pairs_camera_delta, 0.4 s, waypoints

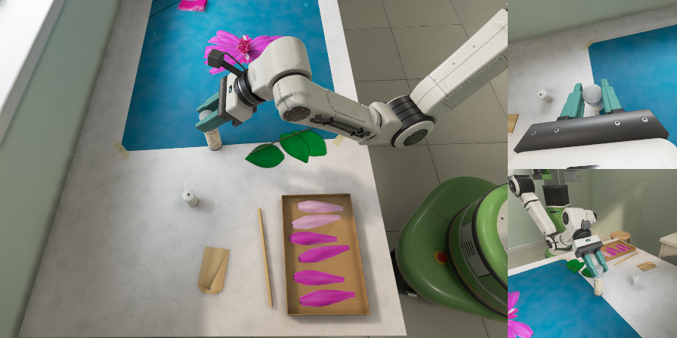R -108 -111 677, -74 32 59, 0 -88 47, 33. Camera 651, -5 -47 -88

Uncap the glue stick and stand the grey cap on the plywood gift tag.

position x=-2 y=-10 z=-21 rotation rx=+0.0 ry=+0.1 rz=+0.0 grip=-5
